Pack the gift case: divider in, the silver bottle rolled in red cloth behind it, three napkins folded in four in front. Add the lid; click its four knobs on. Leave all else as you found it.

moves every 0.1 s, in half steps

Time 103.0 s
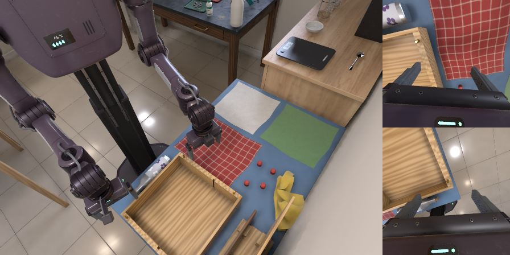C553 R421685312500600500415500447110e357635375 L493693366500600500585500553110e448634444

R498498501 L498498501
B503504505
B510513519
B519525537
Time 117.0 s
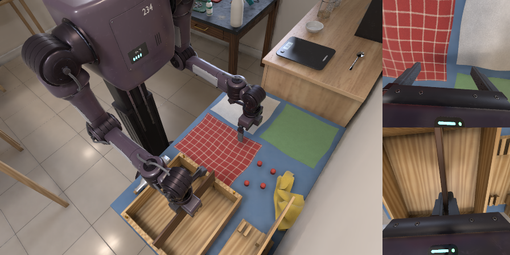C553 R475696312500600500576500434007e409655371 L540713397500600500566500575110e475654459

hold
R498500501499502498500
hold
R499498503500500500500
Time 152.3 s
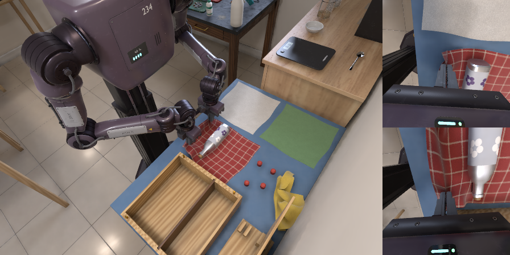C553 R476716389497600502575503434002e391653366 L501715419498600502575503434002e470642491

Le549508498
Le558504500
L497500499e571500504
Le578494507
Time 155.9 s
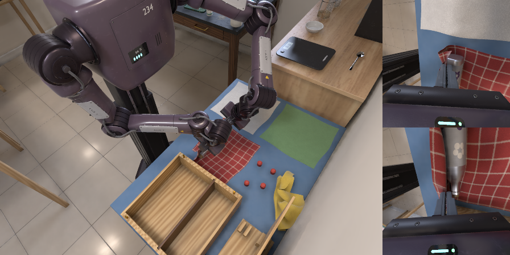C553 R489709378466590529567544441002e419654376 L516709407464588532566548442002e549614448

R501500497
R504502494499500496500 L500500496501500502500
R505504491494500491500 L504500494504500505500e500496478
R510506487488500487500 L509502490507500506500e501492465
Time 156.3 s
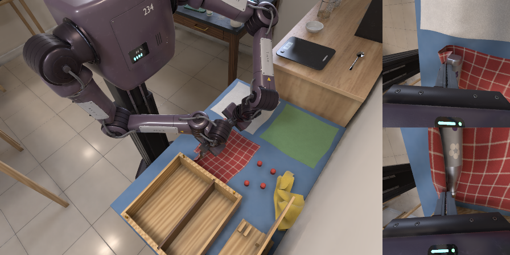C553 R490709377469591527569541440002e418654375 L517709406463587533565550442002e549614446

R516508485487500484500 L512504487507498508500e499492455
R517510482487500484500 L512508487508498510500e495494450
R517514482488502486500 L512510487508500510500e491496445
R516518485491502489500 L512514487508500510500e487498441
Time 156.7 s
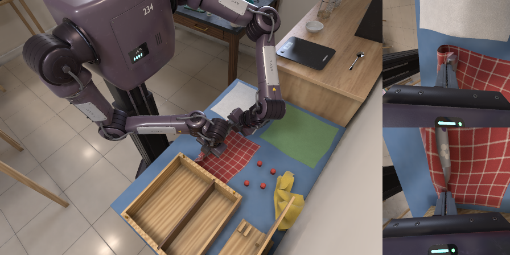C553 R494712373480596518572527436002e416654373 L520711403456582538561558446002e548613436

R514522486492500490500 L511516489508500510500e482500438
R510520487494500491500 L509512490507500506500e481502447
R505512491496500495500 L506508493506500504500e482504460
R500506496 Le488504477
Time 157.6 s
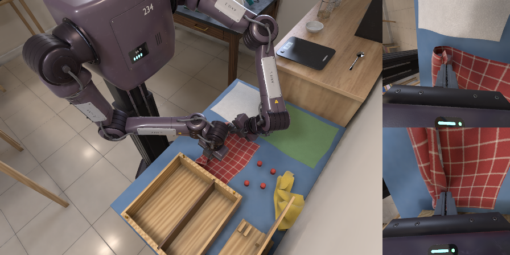C553 R497716370486598513573519435002e416654373 L523714400451576542558565450002e544613425

hold
hold
hold
hold
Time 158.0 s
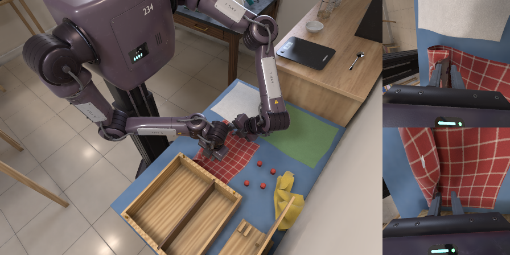C553 R497716370486598513573519435020e416654373 L522715401451576542557565450020e544613425

hold
hold
R501500497 L501498497497500499500
R506500493499500498503 L506498493496500495503e506488493
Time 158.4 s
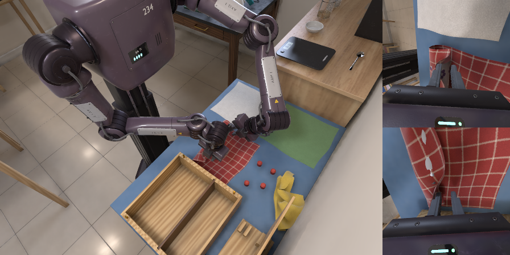C553 R498717370486598513573519435020e416654373 L523715400452577541558564449020e544613425

R514498486497500497500 L514498486494500491500e507482491
R519498482496500495505 L520498479492500490505e506478489
R520498481495500493500 L523500478489500489500e510474494
R520496481494500491508 L521498478488500486503e514472503
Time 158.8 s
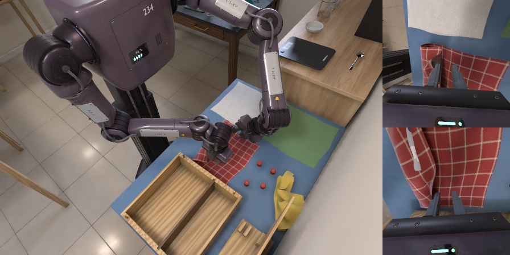C553 R502716366490599509574514434028e419654372 L528715396458583536563555445028e546608424

R520494481493500492500 L519496482484500483500e518476519
R519494482493500492503 L519496484484500481503
R517496484493500492500 L519498484483500479500
R516494485493500492503 L519496482481500480503
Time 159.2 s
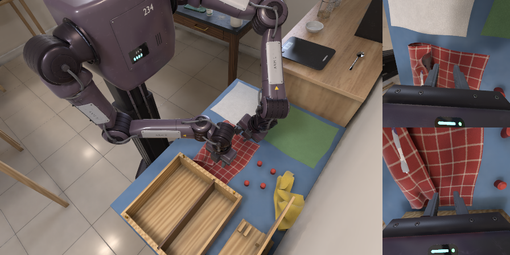C553 R507715362495600504575506434034e420654369 L533714392472593525570538439034e551603430

R517496482494500491500 L517498482481500480500
R517500482495500493500 L519500482483500479500
R516506485496500495500 L520506481483500479500
R516510485 L520514481483500479500
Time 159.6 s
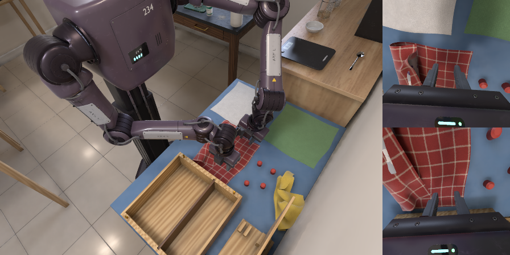C553 R511716359499600500575501434034e422653368 L538716387487598512574518435034e553601436

R516514485 L519518482484500481500
R514514488499500498503 L517516482484500483503
R510512492 L513512488488500486500
R504506494 L506508493492500490500
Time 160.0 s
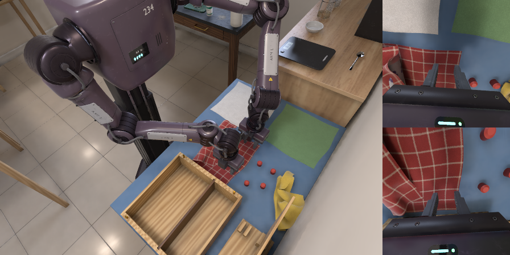C553 R515719356500600500575500434037e426653368 L541719384498600501575502434036e553602439

R500502496 L502502495
hold
R498498501 L497498499
hold
hold
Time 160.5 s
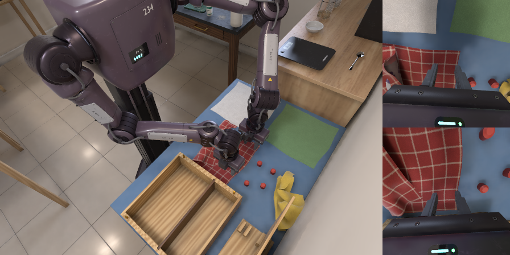C553 R515720356500600500575500434037e426653368 L542719384499600500575501434037e553602440

hold
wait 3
R497504499e502500495 L497504499
R497510499e504500494 L497510499
R499516498 L496516500
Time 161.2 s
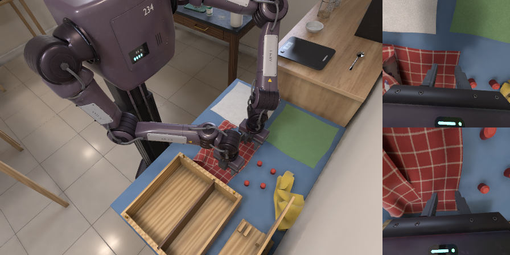C553 R515721356500600500575500434037e426653368 L542720384499600501575501434037e553603439

R499520498 L495520498
R497518499 L495518498
R498512501 L496512500
R498504501 L498504501499500498500
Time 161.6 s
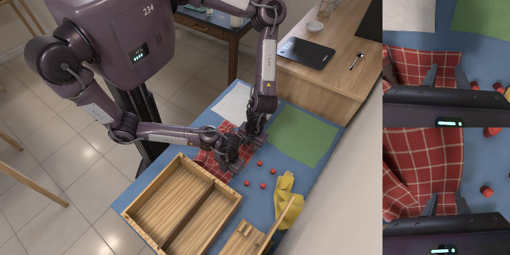C553 R515725356500600500575500434037e427652368 L541725383499600501575501434037e552605438

R497500499
hold
hold
L497500499
R498502501 L497502499
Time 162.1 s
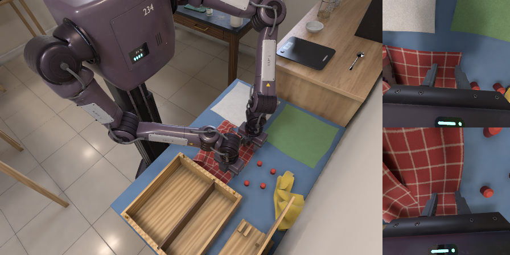C553 R515725355500600500575500434037e427652368 L541725383500600500575500434037e552606438

R498504501 L497504499
R498504501500500500497 L498506501
R497506499500500500496 L496506501500500500497
R497506499500500500509
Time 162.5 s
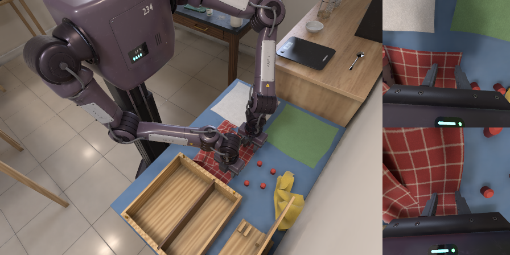C553 R515725355500600500575500434037e427652368 L541725383500600500575500434037e551606438

hold
L498506501500500500509
R496506501500500500497 L496506501500500500504
hold
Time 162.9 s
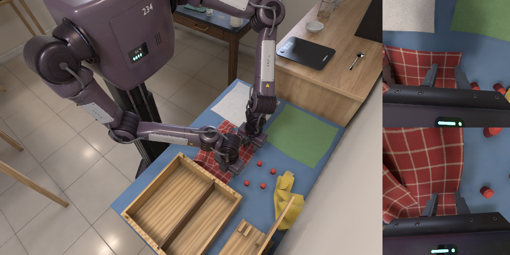C553 R515725355500600500575500434035e427652368 L541726383500600500575500434037e551606438

R493506503500500500490 L494506502501500502490
R491504504 L493506505
R491504504501500502490 L492506507500500500490
R493506503500500500494 L490506508
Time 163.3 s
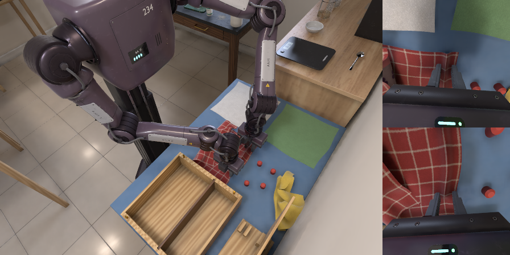C553 R515725356500600500575500434025e427652368 L541725383500600500575500434020e551606438

R491506506500500500490 L490506508500500500495
R490506506 L490506508
R491506504501500502490 L492506507501500502495
R491506504 L491506510
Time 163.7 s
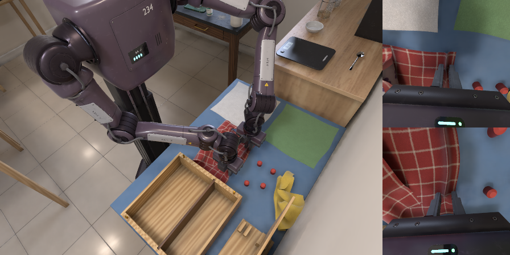C553 R514725357500600500575500434016e426653369 L540725384500600499575500434010e552606439

R491506504500500500492 L492506507502500499497
R491506504 L492508507
R491506504501500502495 L492506507501500502495
R489508504 L491506510501500502500
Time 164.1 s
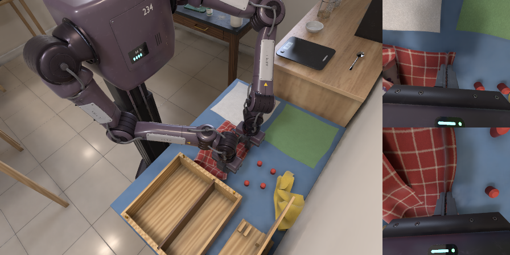C553 R513725357500600500575500434002e425653369 L539725385500600500575500434002e552606439

R491508504 L492506507
L492508507
R491508504
L494506507
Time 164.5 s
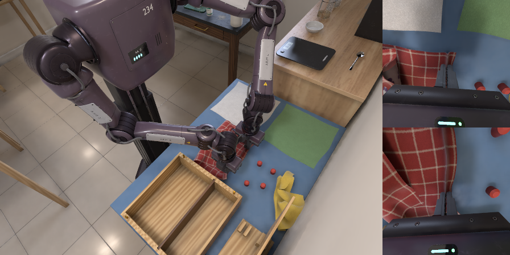C553 R513725358500600500575500434002e425653369 L539725385500600499575499434002e552606440

hold
hold
R491500504 L494498507
R489492504 L493490509
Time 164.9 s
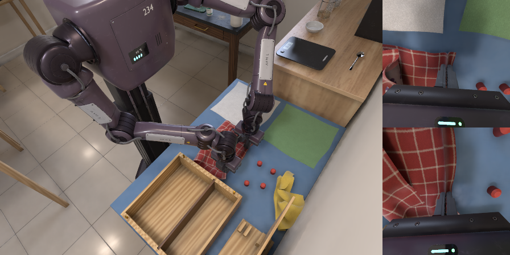C553 R512725358500600500575500434002e424653369 L538725386500600500575500434002e552606440

R489478504 L492478507
R489468504 L490468508
R488466507 L489464509
R489466509499498498500 L487466510
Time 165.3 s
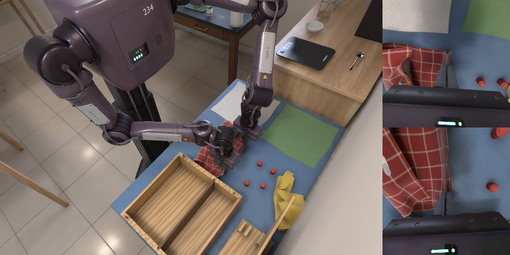C553 R510718360500600500575500434002e421654368 L536718388500600500575500434002e553603443

R487468510 L487468510499500498500
R485470510497500499500 L486468512499502496500
R483472511497500497500 L484470513499500496500
R481474512497500497500 L482474514499500496500
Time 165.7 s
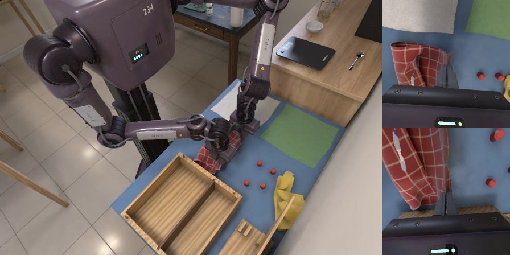C553 R507712362502600498575497434002e416654366 L533712390502600498575497434002e555600447

R480474515497500497500 L481476516496500495500
R479476517496500495500 L481476516496500495500
R479478517496500495500 L479476517496500495500e503486514
R478478515496500495500 L479478517496500495500
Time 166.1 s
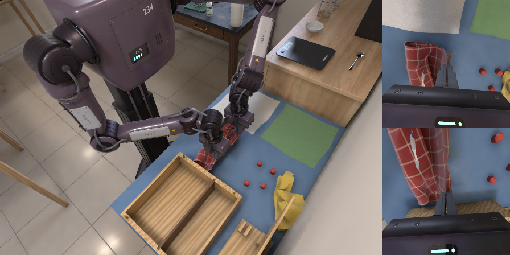C553 R504707365505600495575493434002e411655363 L530707393505600495575493434002e556597452

R476482516496500495500 L477482518496500495500
R475488519496500495500 L475486519496500495500
R473490519495500493500 L474488521495500493500
R473490519495500493500 L473490524495500493500
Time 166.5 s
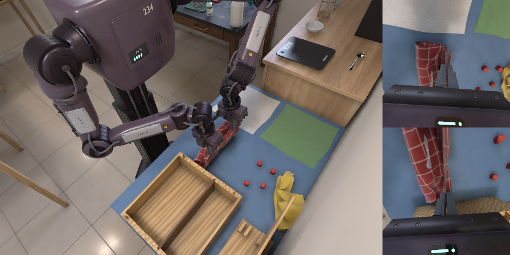C553 R498704370510599491575486435002e405654358 L524704398510599491574487435002e556596456

R474492521495500493500 L472494522495500493500
R474494521493500494500 L474496521494500491500
R473500519493500494500 L474500521494500491500
R475504519495500493500 L474504521495500493500
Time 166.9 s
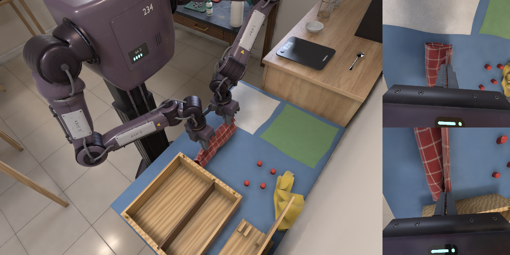C553 R493703375515598486574480436002e402652349 L519703403515598487574480435002e555598460

R474506521494500491500 L474506521493500492500
R474508521493500492500 L474508521493500492500e496506510
R475512519493500492500 L475512519493500492500e497508508
R477516518494500491500 L478516515492500490500e494516517
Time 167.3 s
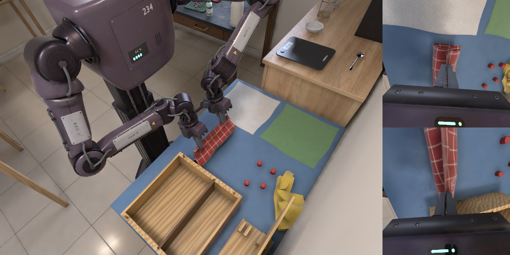C553 R488705379521596482572472437002e403649340 L514705407520596482572473436002e554600463

R479518517494500491500 L478518515492500490500e490520523
R479520517493500492500 L477518518492500490500e492516518
R480522515493500492500 L481522516493500492500e497512499
R484524513493500492500 L482524514493500492500e502510478
